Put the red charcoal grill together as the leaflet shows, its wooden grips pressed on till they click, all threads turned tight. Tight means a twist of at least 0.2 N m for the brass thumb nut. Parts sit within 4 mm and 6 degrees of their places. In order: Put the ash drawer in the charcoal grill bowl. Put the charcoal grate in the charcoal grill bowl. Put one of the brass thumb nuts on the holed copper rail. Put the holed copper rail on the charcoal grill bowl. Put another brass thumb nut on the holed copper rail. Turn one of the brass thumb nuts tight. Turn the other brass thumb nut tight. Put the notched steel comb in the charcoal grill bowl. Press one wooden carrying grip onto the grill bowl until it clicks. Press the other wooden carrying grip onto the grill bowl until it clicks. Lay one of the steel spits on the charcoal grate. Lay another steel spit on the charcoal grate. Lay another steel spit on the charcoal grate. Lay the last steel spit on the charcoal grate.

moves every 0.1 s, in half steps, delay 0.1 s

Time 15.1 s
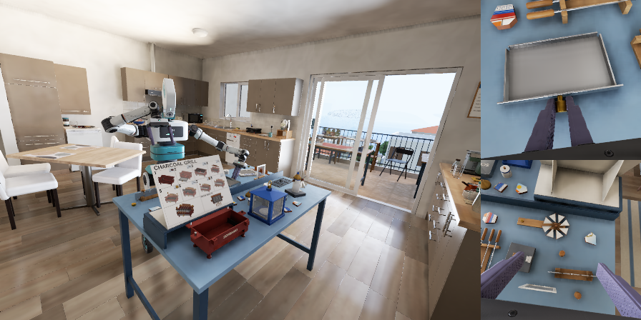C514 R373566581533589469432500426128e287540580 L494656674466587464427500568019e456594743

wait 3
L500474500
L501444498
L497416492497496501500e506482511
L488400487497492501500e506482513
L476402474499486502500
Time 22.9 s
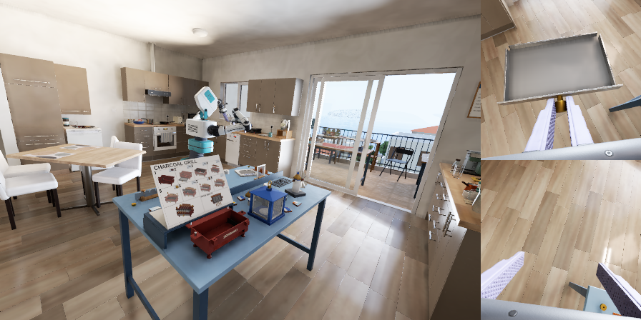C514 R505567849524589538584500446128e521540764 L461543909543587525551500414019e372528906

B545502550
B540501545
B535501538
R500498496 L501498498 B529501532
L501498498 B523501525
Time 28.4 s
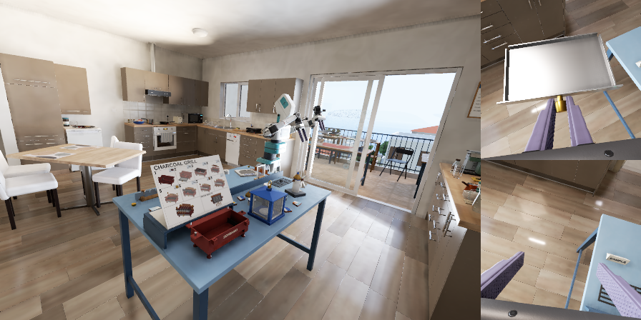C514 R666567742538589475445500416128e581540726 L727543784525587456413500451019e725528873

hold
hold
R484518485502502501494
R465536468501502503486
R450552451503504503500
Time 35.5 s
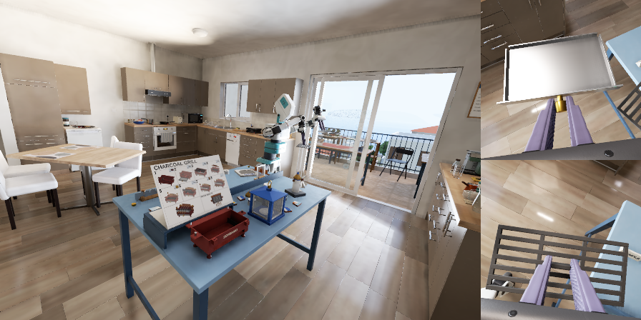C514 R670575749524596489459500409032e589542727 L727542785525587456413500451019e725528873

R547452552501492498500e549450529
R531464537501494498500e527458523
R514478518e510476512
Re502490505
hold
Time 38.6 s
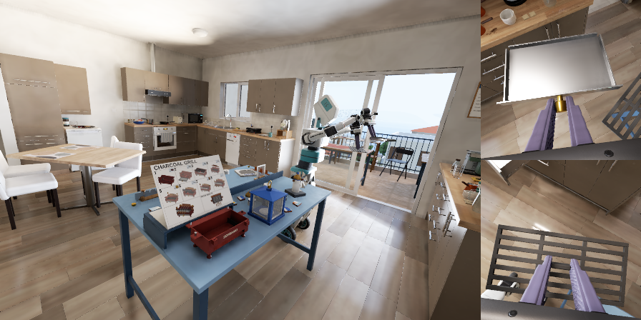C514 R772566676526596490463500407032e695530649 L820543701524587456412500452019e822528787

B568500499
B566500499
B564500500
B561500500
B558500499
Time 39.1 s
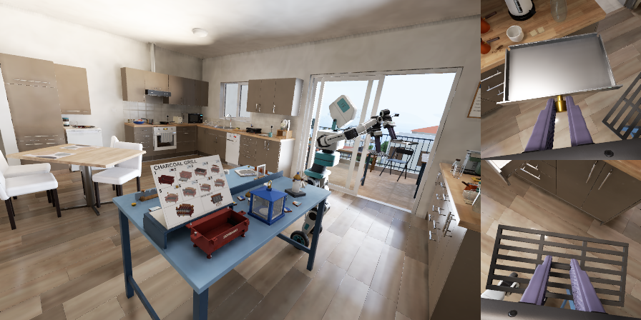C514 R797566653526596490463500407032e717530629 L845543678524587456412500452019e844528767

B555500499
B551500499
B546500499
B542500499
B538500500
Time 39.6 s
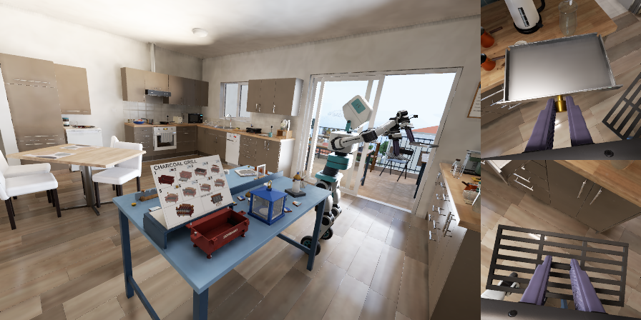C514 R819566633525596490462500407032e739530609 L867543658524587456412500452019e866528747

B533500500
B527500500
B522500500
B517500500
B511500499
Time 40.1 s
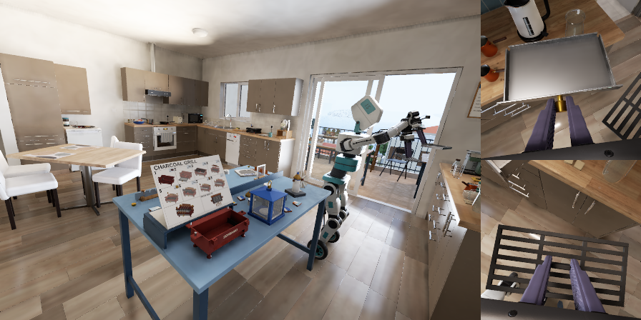C514 R831566621525596490462500407032e752530597 L880543646524587456412500452019e879528735

B506500499
B503500498
B504500494
B507500488
B512499481
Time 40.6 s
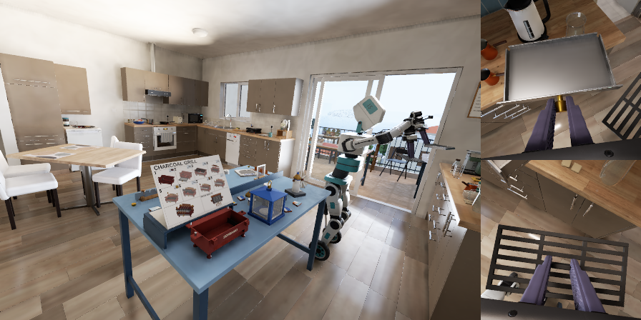C514 R833565618525596489461500408032e753530594 L881542642523586455411500454019e883528729

B517499474
R499498497 B521499468
L499500497 B525500462
B528499456
R498496499 B531499450
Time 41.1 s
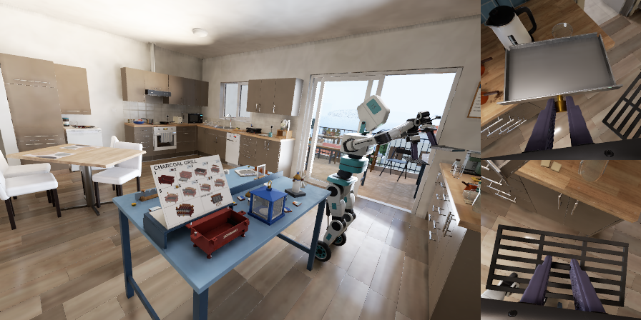C514 R828566602524596487450500413032e745530588 L879542620518586453406500465019e892528704

B535498445
L498498499 B538498440
B540497436
L498498499 B543497432
B545497429
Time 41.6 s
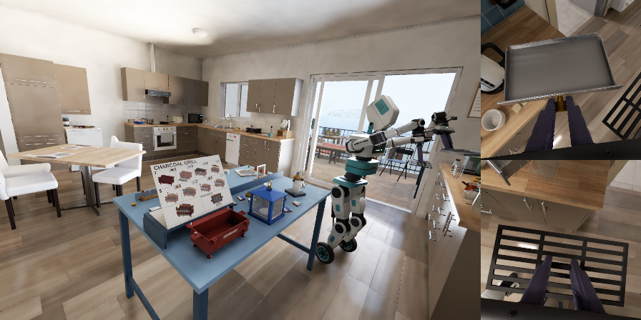C514 R816566578521596482434500425032e733530581 L870543585508587451401500484019e899528669

B547497426
R497498501 B548497423
B550496420
B551496419
B552496418
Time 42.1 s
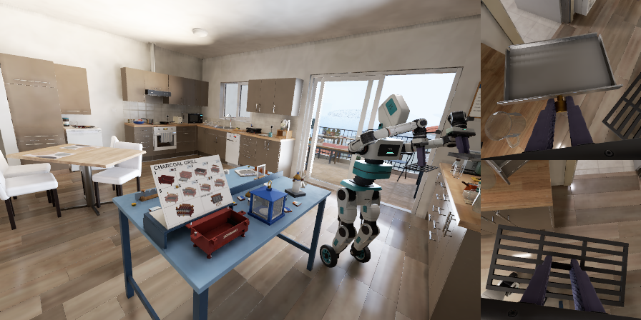C514 R787566545514596476413500450032e706530575 L840543535491587451401500517019e893528599

B552496418
B552496418
L497496501 B551496419
B550496420
B549496421
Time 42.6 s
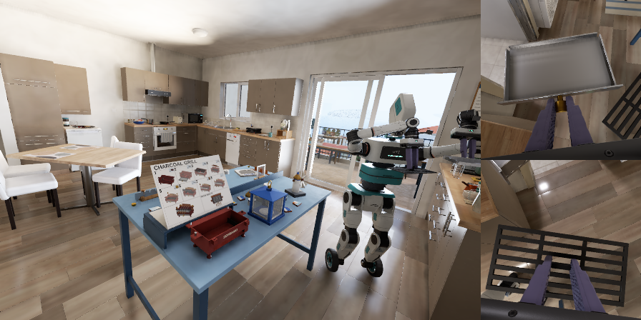C514 R753566526507596473403500477032e687530576 L801543500478587455410500544019e874528552

B548497423
B547497426
L501498503 B545497430
B542497433
B539498437
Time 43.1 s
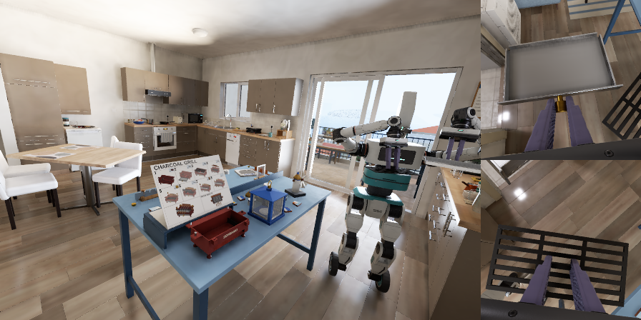C514 R715566516499596473400500506032e667530584 L754543478466587464427500568019e838528506

B536498442
B533498447
R502496501 B530499452
L502498501 B527499457
B524499463
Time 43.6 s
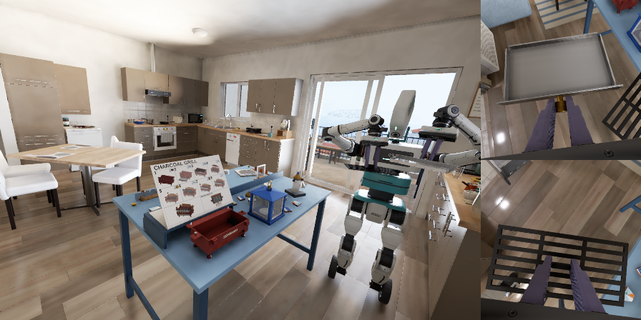C514 R686566517493596473404501528032e653530594 L715543471459587472444500583019e803528481

R504494501 L504496501 B519500470
B515500476
B511500482
R502496501 L504498500 B507500489
L503498499 B503500496
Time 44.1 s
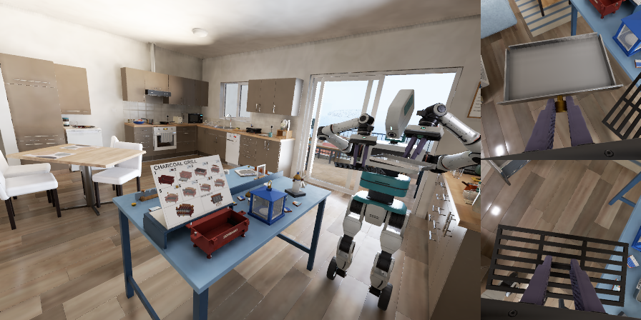C514 R671566520490596474408501539032e647530600 L694542471456587477454500589019e783528470

B505500502
B512500507
B522500512
B531501518
R499498497 B539501522
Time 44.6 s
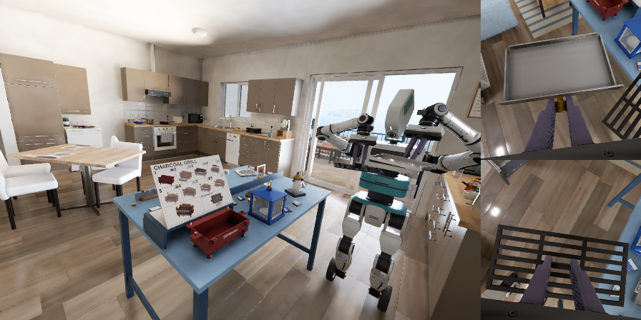C514 R669565514490596474407500537032e644530593 L693542466456586476452500588019e782528466

R503496497 B547501526
B553501530
R499498497 L501500498 B558502533
B562502535
B565502537
